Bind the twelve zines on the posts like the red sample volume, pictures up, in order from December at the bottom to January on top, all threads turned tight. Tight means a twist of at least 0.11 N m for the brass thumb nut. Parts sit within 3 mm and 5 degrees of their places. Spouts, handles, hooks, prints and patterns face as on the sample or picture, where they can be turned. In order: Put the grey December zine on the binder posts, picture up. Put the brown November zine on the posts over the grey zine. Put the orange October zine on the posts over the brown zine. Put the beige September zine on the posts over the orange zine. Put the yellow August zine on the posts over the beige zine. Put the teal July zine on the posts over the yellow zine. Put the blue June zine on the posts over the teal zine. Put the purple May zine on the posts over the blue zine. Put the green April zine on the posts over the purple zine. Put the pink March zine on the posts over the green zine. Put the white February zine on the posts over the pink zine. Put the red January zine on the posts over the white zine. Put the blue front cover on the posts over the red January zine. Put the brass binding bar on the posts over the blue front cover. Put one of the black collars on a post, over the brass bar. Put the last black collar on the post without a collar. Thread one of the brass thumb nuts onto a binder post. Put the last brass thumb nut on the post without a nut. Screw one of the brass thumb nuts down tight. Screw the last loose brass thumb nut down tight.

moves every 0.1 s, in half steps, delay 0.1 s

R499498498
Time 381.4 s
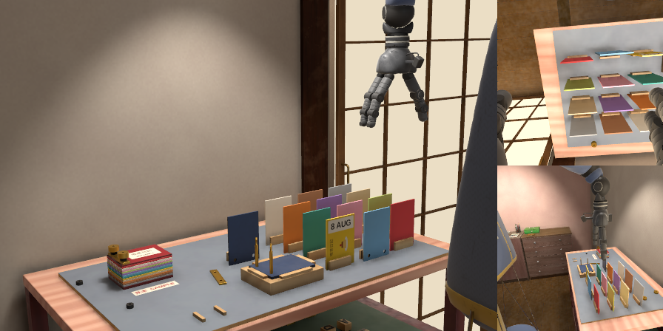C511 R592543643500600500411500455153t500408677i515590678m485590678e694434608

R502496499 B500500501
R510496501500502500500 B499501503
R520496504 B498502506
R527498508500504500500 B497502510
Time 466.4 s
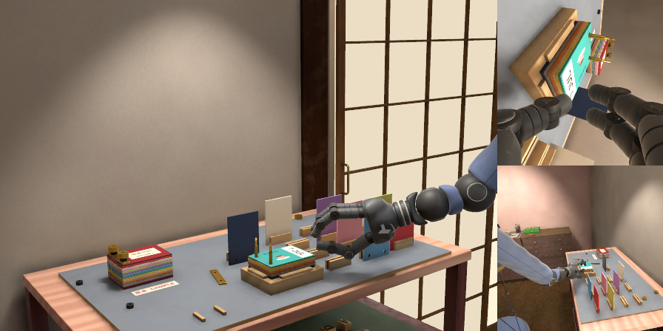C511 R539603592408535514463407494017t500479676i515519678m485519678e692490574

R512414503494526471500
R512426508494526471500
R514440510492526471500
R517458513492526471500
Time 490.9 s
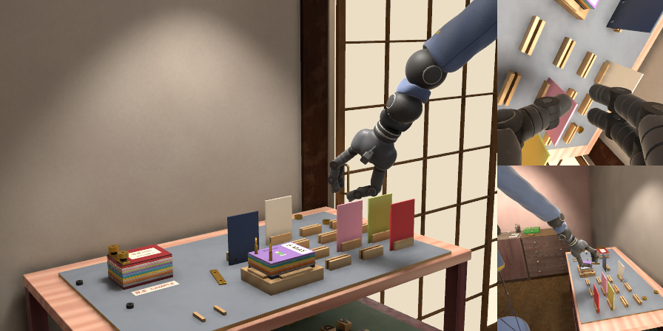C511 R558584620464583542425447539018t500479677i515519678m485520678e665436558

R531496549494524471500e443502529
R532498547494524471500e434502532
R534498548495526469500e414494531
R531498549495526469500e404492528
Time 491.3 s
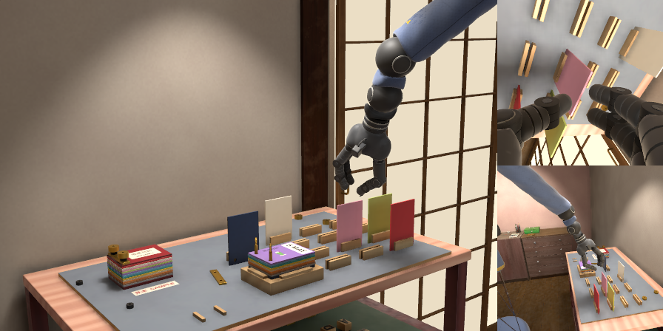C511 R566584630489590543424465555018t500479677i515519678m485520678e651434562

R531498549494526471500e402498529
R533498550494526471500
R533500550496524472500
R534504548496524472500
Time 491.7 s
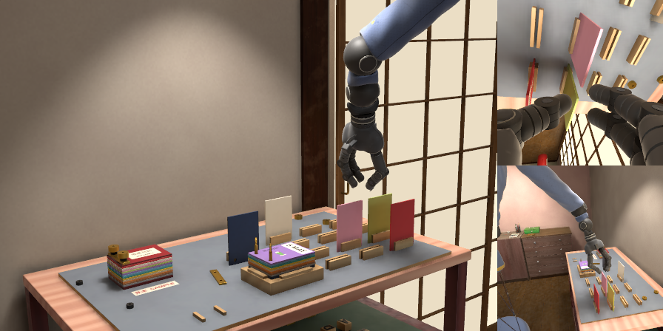C511 R573584641515591538431483570018t500479677i515519678m485520678e632433567

R531516543494524471500
R526528539496524472500e407556554
R517534528496518478500e441570558
R512528516498512485500e463560545
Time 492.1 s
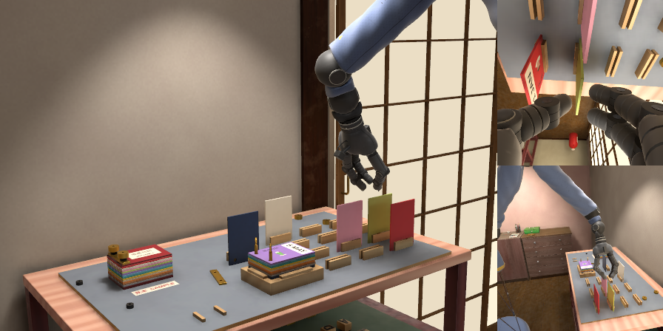C511 R578589649538588530441498581018t500479677i515519678m485520678e616442576

R509512505
R505500497
hold
R501496498500500500500
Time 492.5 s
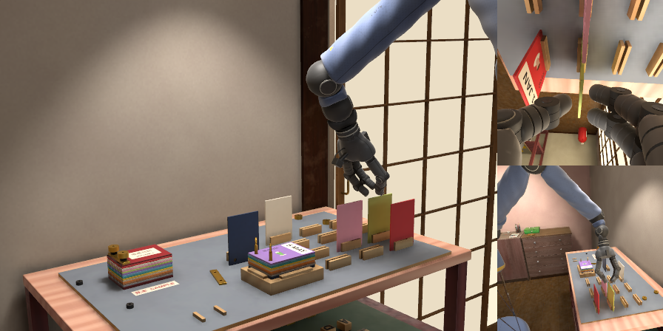C511 R579591650541586529443500582018t500479677i515519678m485520678e614445578

hold
hold
R501508498
R502520499
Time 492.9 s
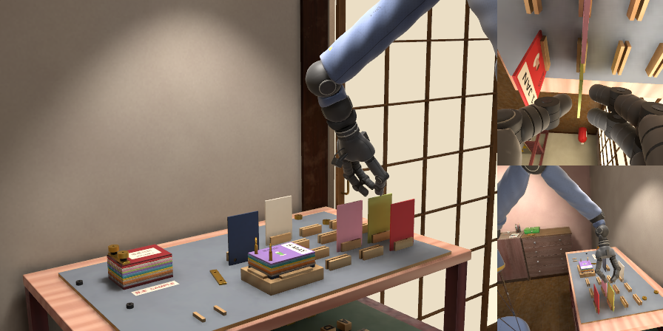C511 R579592650541587529443500582018t500479677i515519678m485520678e614446579

R502532501
R502538501t500504500i500495500m500496500
R502536499t500505500m500495500
R503526497t500505500i500495500m500495500
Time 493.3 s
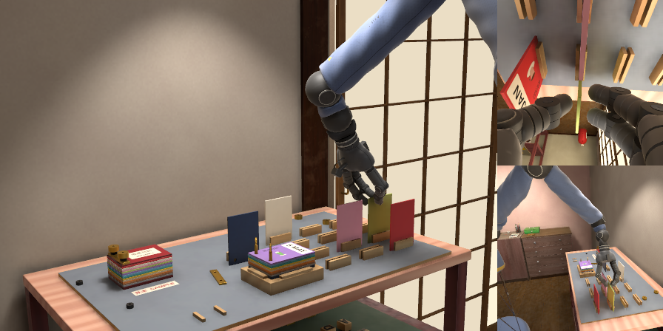C511 R579600651541587528443500582013t500482677i515516678m485517678e613451582

R503512497t500505500i500494500m500495500
Rt500505500i500495500m500495500
Rt500505500i500494500m500495500
Rt500505500i500495500m500495500
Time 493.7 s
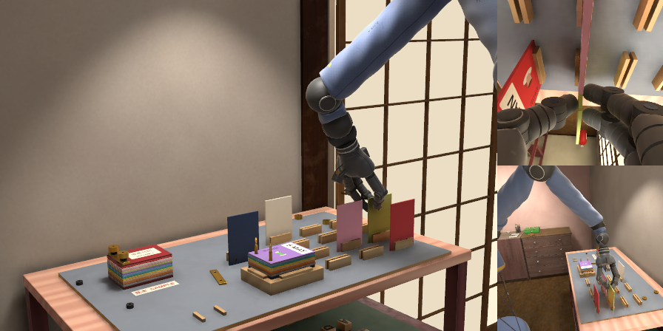C511 R579602651541587529443500582002t500487677i515511679m485512678e613452583

Rt500501500i500498500m500499500
R501494498t500508496i500493496m500494497
R501480498t500517491i500487493m500487494e492496498
R501460498t500523488i500482491m500483492
R503432497501498502500
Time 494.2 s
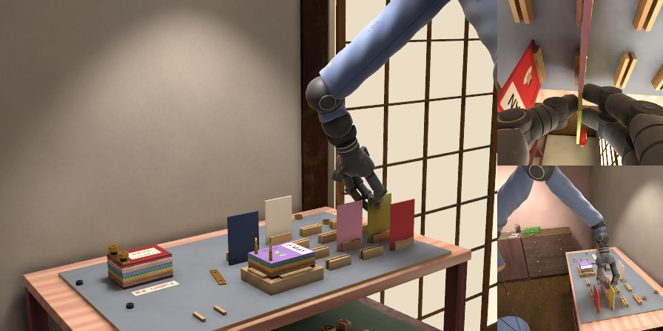C511 R579600651541587529443500582000t500489676i515510678m485510678e613450581

R503412497501496504500m500483492
R504396495502494507500e535446460
R503388497502494509500e543442452
R499384496502492513500e557444448
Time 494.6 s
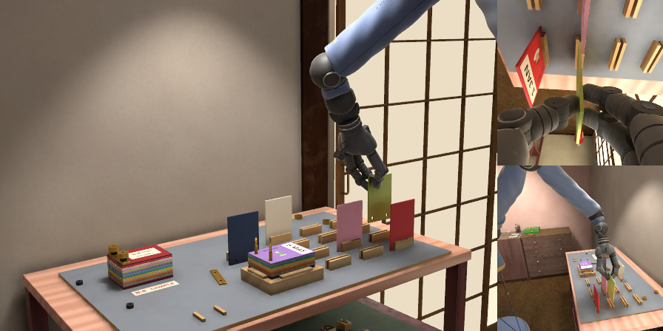C511 R580581651537588531440497580000t500489676i515509678m485510678e621437572

R498390491502488515500e564448446
R491412481504484520500e571452444
R484438468505480526500e588470451
R477472460506478529500
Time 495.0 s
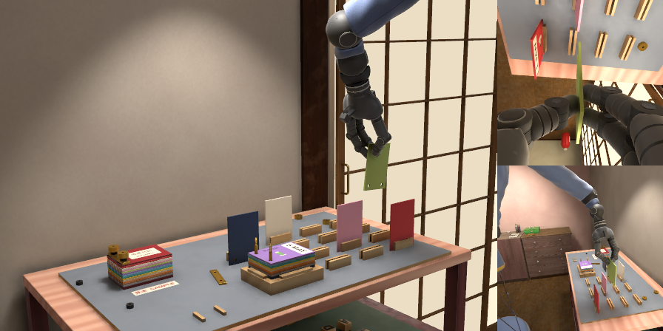C511 R578562648522591536434487574000t500489676i515509678m485510678e638426558

R473498457505476531500
R470516454505476533500
R468518453505476533500
R469518451505476531500
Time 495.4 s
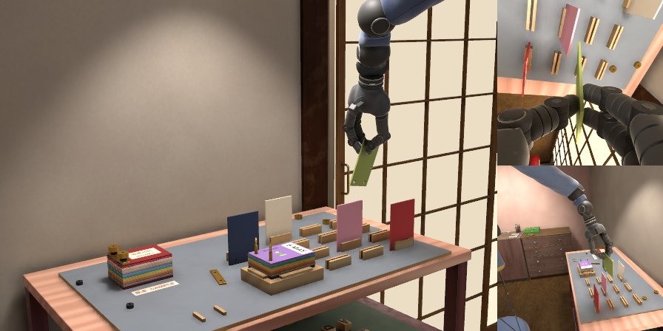C511 R571562640495591541427468561000t500489676i515509678m485510678e661431555

R469518451505476531500e599554496
R469518451505474533500e599562496
R470520454505474533500e596570499
R469520455505476533500
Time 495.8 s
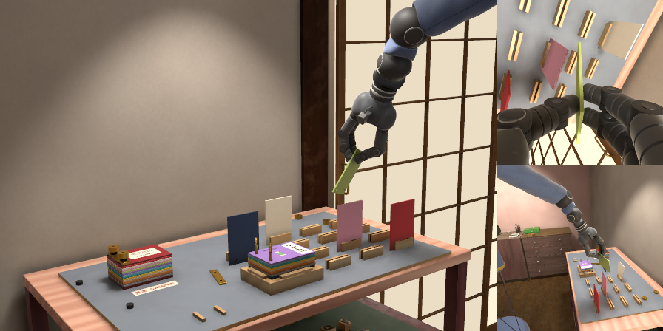C511 R563566630468585542427450546000t500489676i515509678m485510678e681442553

R469520455505476533500
R468520453505476533500
R468520453507476531500
R468522455507474531500
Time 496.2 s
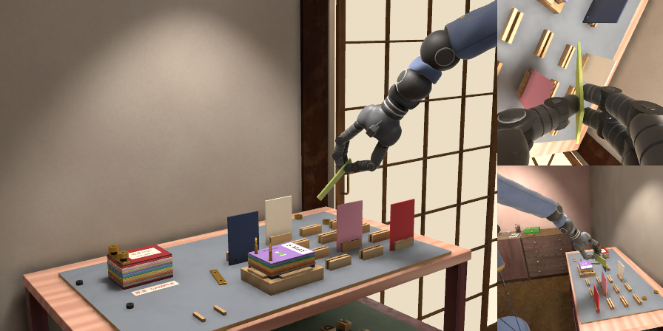C511 R556571621443573537434432532000t500489676i515509678m485510678e697458553

R468522455505474533500
R467522457505476533500
R467522457505476531500
R466522454505474531500e516570524
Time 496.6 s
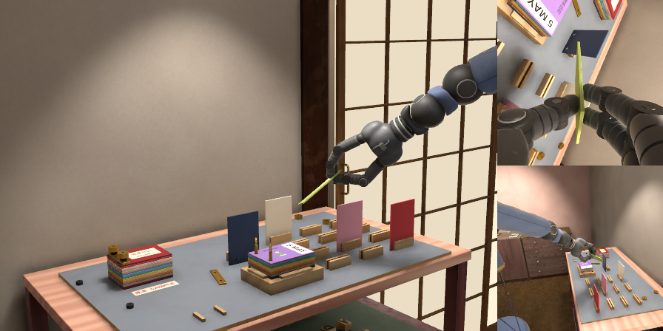C511 R549575612422556529446417517000t500489676i515509678m485510678e708477555

R466522454505474531500e504568528
R467524457507476531500e503580532
R466524459507476533500
R465528456505476533500
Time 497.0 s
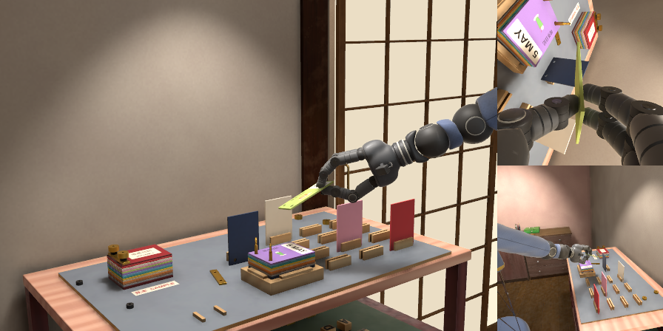C511 R541580602408536516464407505000t500489676i515509678m485510678e709492561

R463536456505476531500
R460552453505476531500
R460566453506476529500
R466560461504482522500
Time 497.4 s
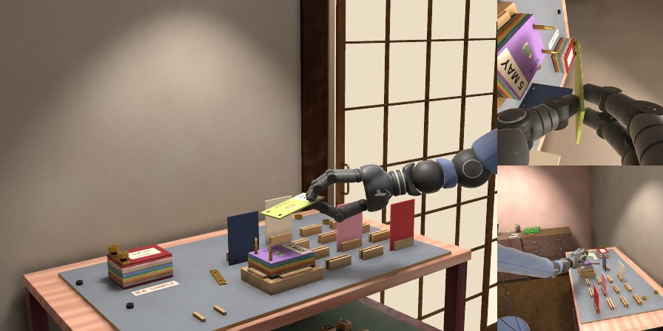C511 R533589593401514500486401497000t500489676i515509678m485510678e701511572

R477544472502488513500
R488522484502494507500
hold
R501498496
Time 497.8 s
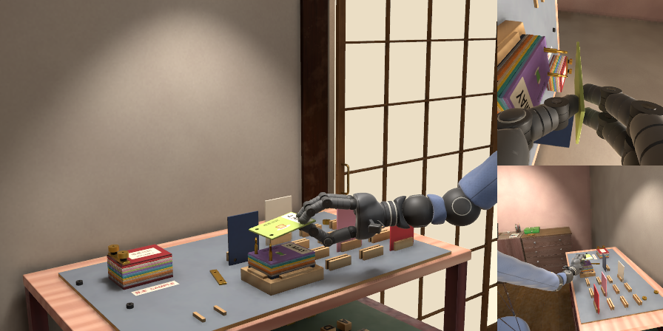C511 R529597588400505492496400494000t500489676i515509678m485510678e695517578

hold
hold
hold
R496508499
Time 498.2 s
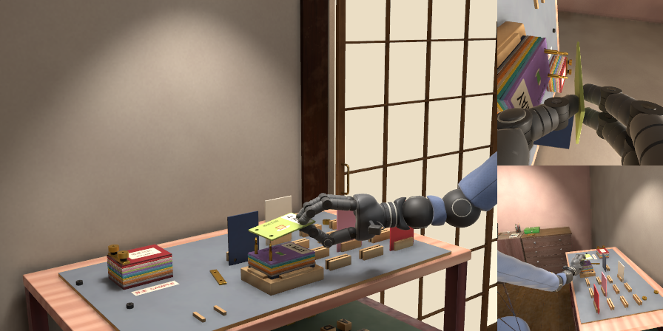C511 R529597588400505492495400494000t500489676i515509678m485510678e695517578

R494518498
R494522498501500498500
R497520497e492512506
R499516496504500495500
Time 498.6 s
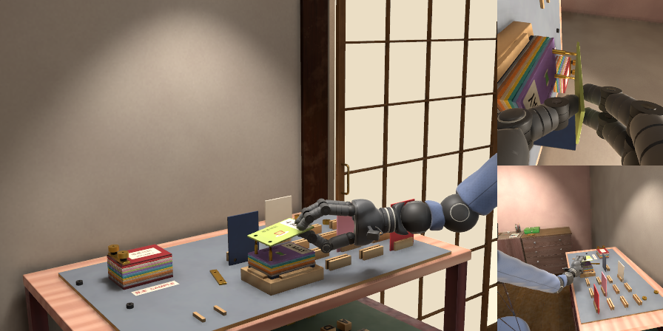C511 R528601588400506492494400494000t500489676i515509678m485510678e693519580

R499510496507500492500
R497502495510500486500
R495496494511500484500
R497494497507500490500
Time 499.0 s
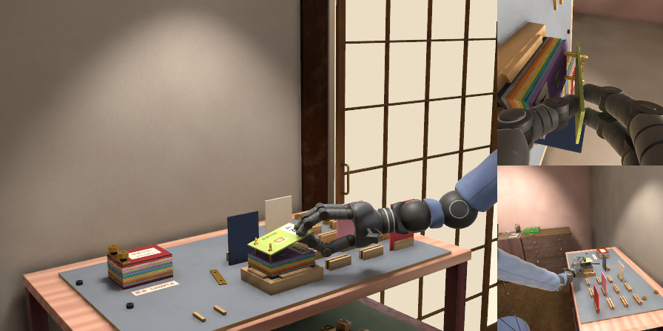C511 R528603587401515493486402488000t500489676i515510678m485510678e693515579

hold
R499498498501500498500
hold
R499498498
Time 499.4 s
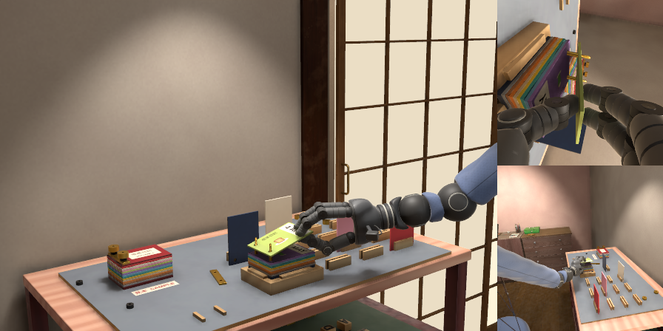C511 R528603587402517493484402487000t500489676i515510678m485510678e693514579

Rt500516492i500487494m500487494
R499502498t500505498i500495498m500495498
R499504498t500499500i500501500m500501500
Rt500498500i500502500m500502500
R499498498t500497500i500503500m500504500
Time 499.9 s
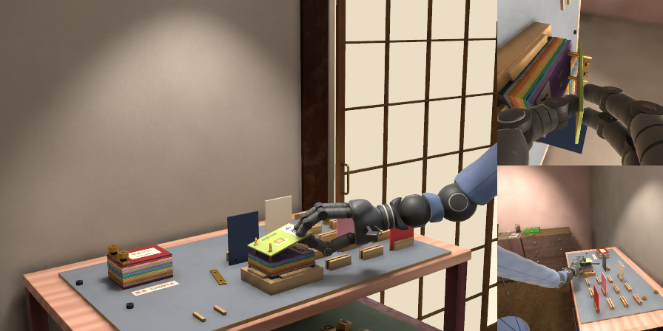C511 R528604587402517493484402487001t500488676i515511678m485511678e693514579

R502498501501502498500t500496500i500504500m500504500
R507500504501504496500t500495500i500505500m500505500
R512502508499508496500t500496500
R516506511500510494500
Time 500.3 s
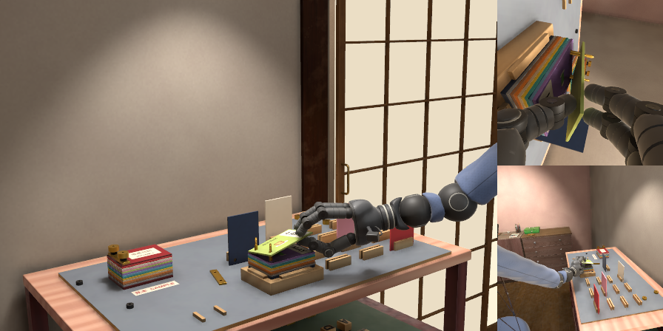C511 R529604588402519495482403487011t500483676i515516678m485516678e694513578

R517506513500508492500
R516506511500508492500
R512504510502508494500
R508504507501508496500
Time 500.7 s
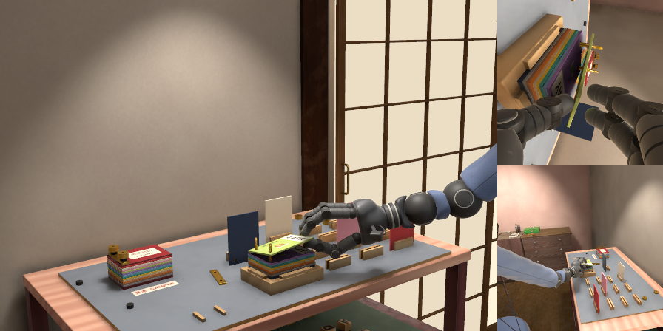C511 R532606591403524501476404488014t500481676i515517678m485517678e696511576

R509506505499506496500
R510508503499506496500t500497500i500502500m500503500
R518494497499504496500
R524474490500504494500t500496501i500502500
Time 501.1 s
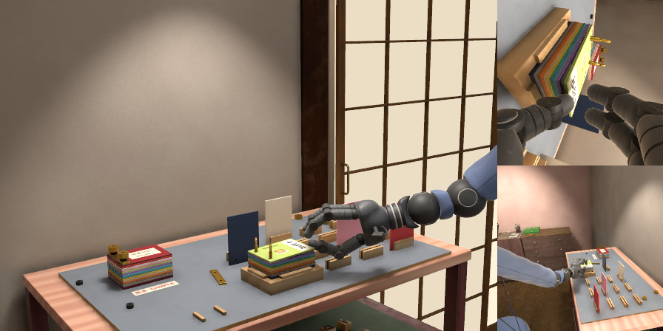C511 R534608592404526506473404490015t500481676i515518678m485518678e698509575

R523448494498512487500t500499500m500501500e536454463
R514430502496520478500e531436459
R508426509494526471500e517422463
R505430512493526469500e500418471
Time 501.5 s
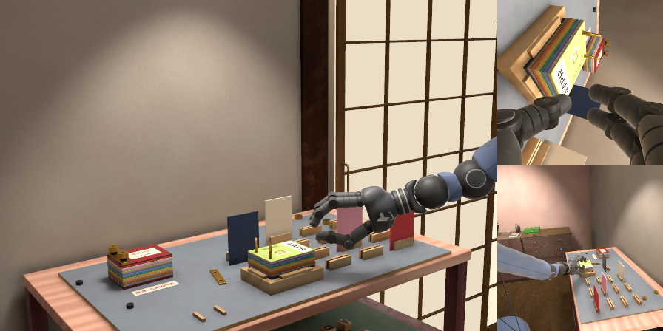C511 R539597592408538515461408495019t500479676i515519678m485520678e704496566

R503440518495526469500
R506452523494526471500
R507466527494528471500
R508476529494528471500
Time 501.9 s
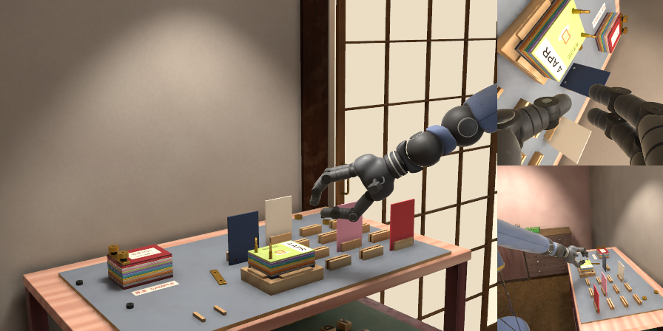C511 R541586597423557529443418509019t500479676i515519678m485520678e700478563

R509486532495526469500
R511492534493526469500
R513496535493528469500
R512498537493528469500
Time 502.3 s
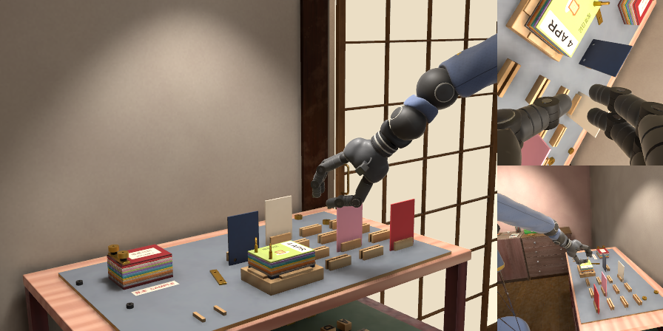C511 R544584605444573538430433525019t500479676i515519678m485520678e685465567

R512498537495526469500
R512498537495526469500
R512498537493528469500
R512498537493528469500
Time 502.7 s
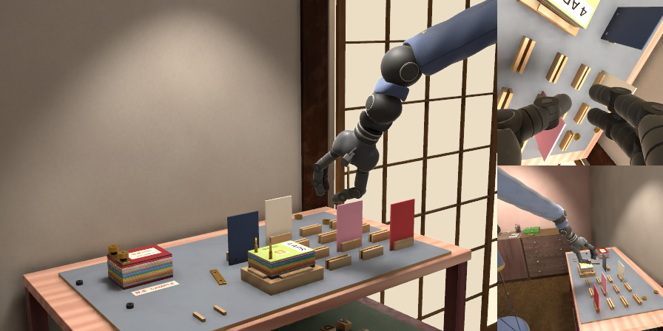C511 R547584613469584543424450542019t500479676i515519678m485520678e667457573

R512500537495528469500
R514500538495528469500
R514500536494526471500e411520540
R514500536494526471500
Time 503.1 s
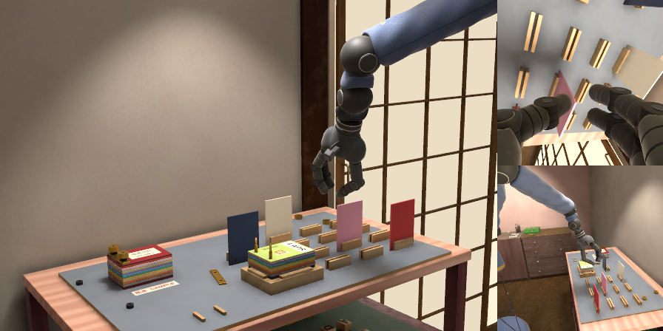C511 R551584623499591542426471560019t500479676i515519678m485520678e648456580

R515502534493524473500
R512502531493522473500
R512506529495522475500
R511514526496520478500
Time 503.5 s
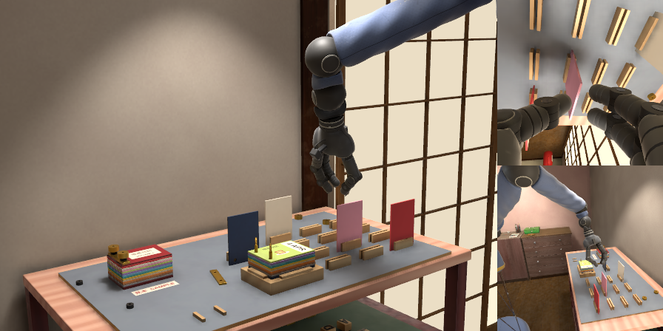C511 R553584629520591537432486572019t500479676i515519678m485520678e631459586

R510522522496518478500
R509526519496516480500
R506528514498514485500e419508507
R504522507499510489500e434494497
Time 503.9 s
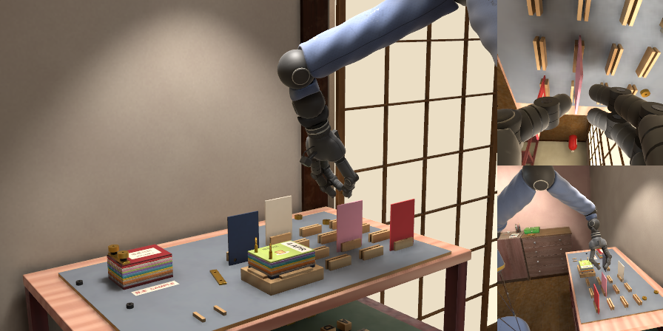C511 R555589634538588530441498580019t500479676i515519678m485520678e614461588

Re461494497
R503498497
hold
hold
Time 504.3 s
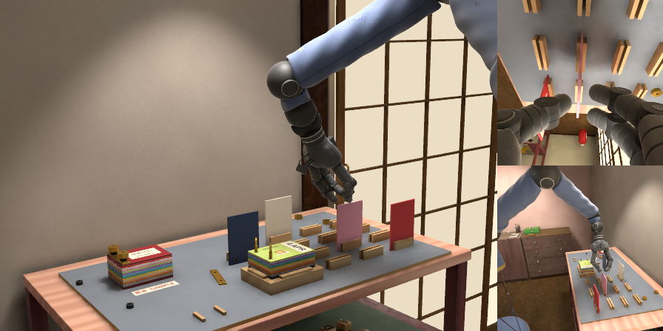C511 R556591634542586529443500582019t500479676i515519678m485520678e610460587

R501506498e489504501
R501518496e480500498
R502530494e468494495
R502534494t500504500i500495500m500496500e462492495
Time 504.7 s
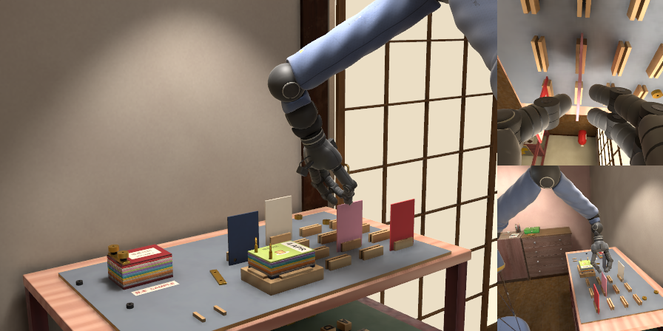C511 R556594634542586529443500582019t500479676i515519678m485520678e606458586

R503530497e464494495
R503522497t500504500i500494500m500495500e476498497
R503512497t500504500i500494500m500495500e487504500
Rt500504500i500494500m500495500
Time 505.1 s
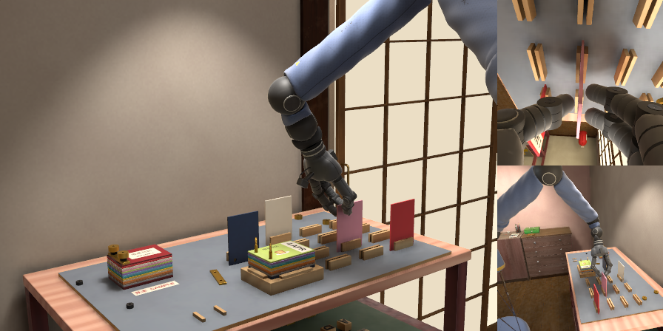C511 R556601634542586529443500582009t500483676i515513678m485515678e600456585

Rt500504500i500494500m500495500
Rt500504500i500495499m500495500
Rt500499500i500499499m500495500
R501494498t500504498i500495498m500498499
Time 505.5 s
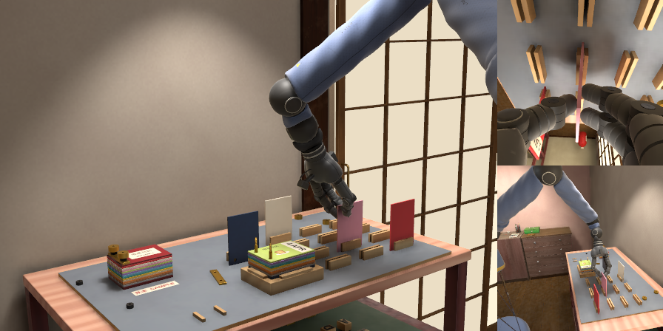C511 R556601634541586529443500582002t500486677i515510679m485510678e601456585

R501480498t500513494i500489495m500492496e486486490
R501462498t500521490i500483493m500487493e491470481
R501436496501496504500t500522489i500482492m500485493e521460477
R504420495501492511500m500485493e550454473
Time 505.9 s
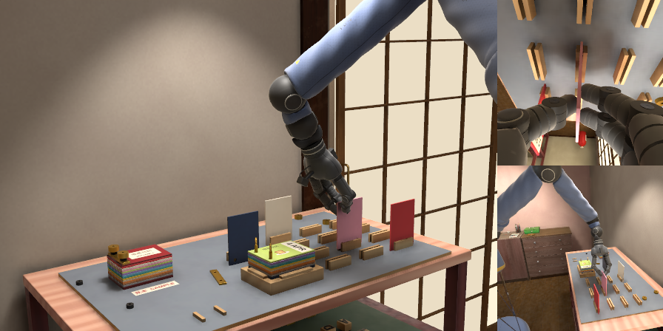C511 R556596634541587529443500582000t500488676i515508678m485509677e602450581

R506414495502490515500e561442462
R506418495503488518500e570446462
R502422494505484518500e584458469
R500428494504484520500e596472472
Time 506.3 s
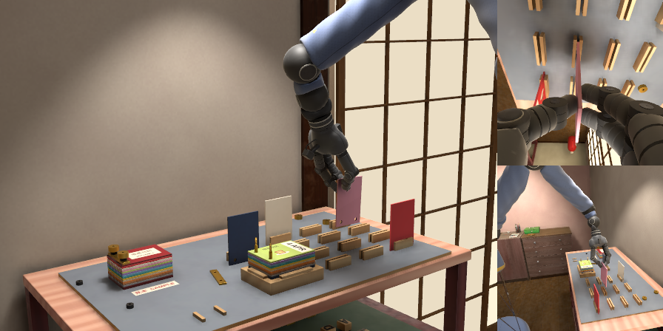C511 R556580634528590534437491577000t500488676i515508678m485509677e618437572

R500436492504482522500e602482474
R498446487503482524500e606492475
R496460480505480526500e606504481
R491476474506480529500
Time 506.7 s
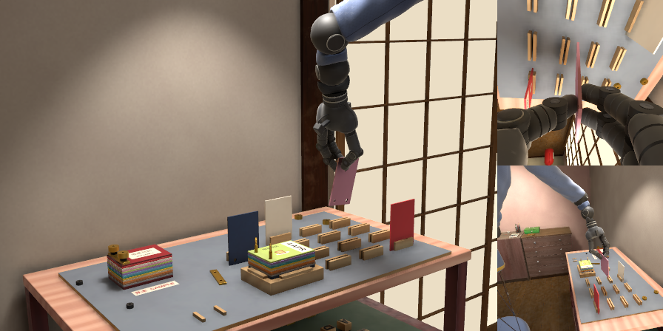C511 R555568632509592539430478568000t500488676i515508678m485509677e640434566

R486492469506478529500
R486508464506476529500
R484514462505476531500
R484514462505476531500
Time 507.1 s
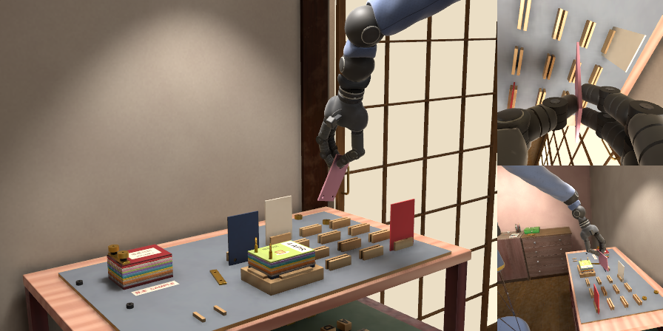C511 R551568626483589542426460554000t500488676i515508678m485509677e662441564

R484514462505476531500
R484514462505476531500
R484514462505476533500
R484516462505476531500
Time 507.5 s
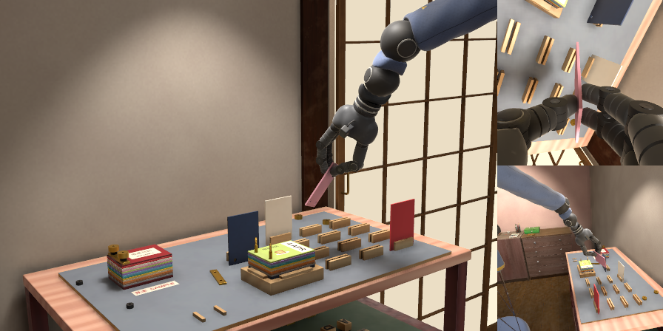C511 R546572618454579540430440538000t500488676i515508678m485509677e681453562

R484516462505476531500
R484516464505476531500
R483516466505476531500
R483518466505476531500
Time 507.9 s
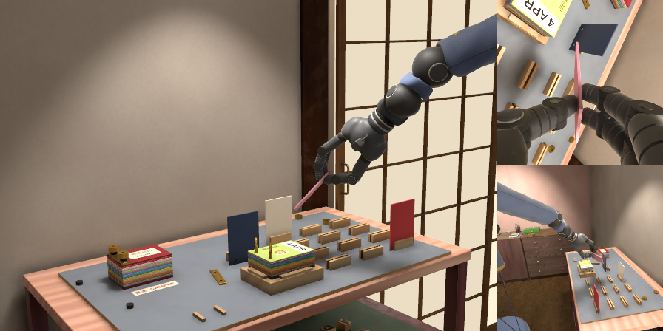C511 R543575611434567535438426525000t500488676i515508678m485509677e696468561

R482518463505476531500
R482518463505476531500e529566509
R481518465505474531500e514556515
R481518467505476531500e509562519
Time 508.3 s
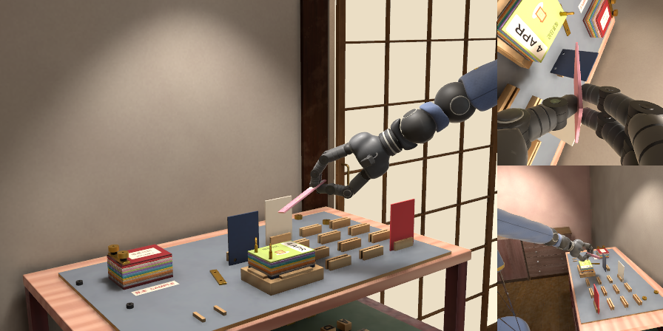C511 R538578604417550524452413512000t500488676i515508678m485509677e703482562

R481518467505476531500
R481522465505476531500
R481526465505476531500
R477538464505476531500
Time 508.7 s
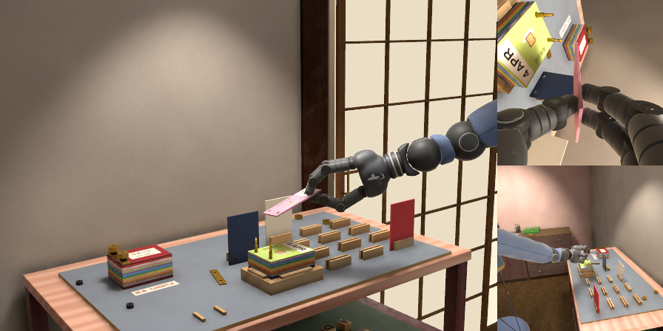C511 R534583596405529510471404502000t500488676i515508678m485509677e703497567

R477554466505476531500
R479562467505478526500
R483554474504484520500
R489536482503492511500
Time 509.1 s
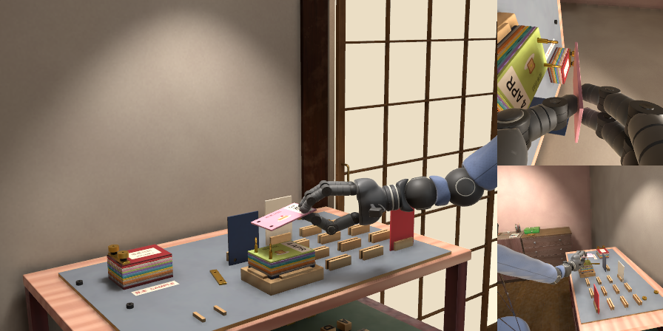C511 R530593589401509495491401495000t500488676i515508678m485509677e694512578

R495518490501496504500
hold
hold
R501498498500500500500
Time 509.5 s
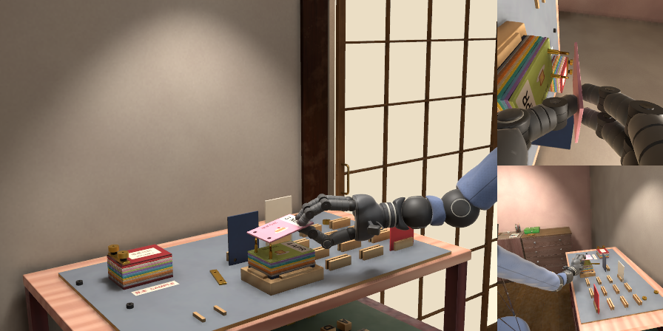C511 R529597588400506492495400494000t500488676i515508678m485509677e692514580

hold
hold
R500504500499498502500
R500512500
